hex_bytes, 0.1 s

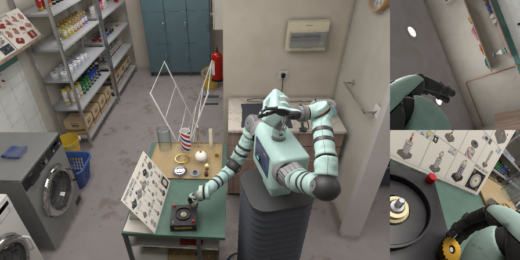R -86 1406 1242, 0 100 0, -62 0 78, 32, tips 12 17 104, 20 61 105, 6 62 106. L 239 629 919, -71 21 -67, 68 44 -58, 81, tips 13 10 103, 18 -89 104, 3 -90 105. Base. Camera 2340, -3 57 82, 100 6 0

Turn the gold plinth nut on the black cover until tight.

8078037F980580A5CE99A8008008008008008008017F27F4800800800800800800000800800800800800800800800800800800800
